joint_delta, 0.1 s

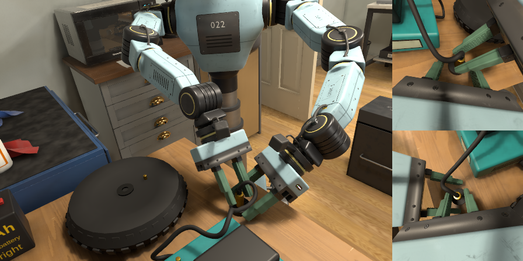R joints 90 -3 -109 45 -85 40 -165, 663 70 938, 48 36 -80, 59 -80 0, 30. L joints 79 21 -99 45 -30 43 -77, 663 77 918, 31 -77 -55, -93 -38 0, 60. Torso joints 280. Camera 1097 93 1356, -84 -18 -51, -14 98 -11

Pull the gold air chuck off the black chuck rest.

R500503500504499495502473 L501502499505499495504460
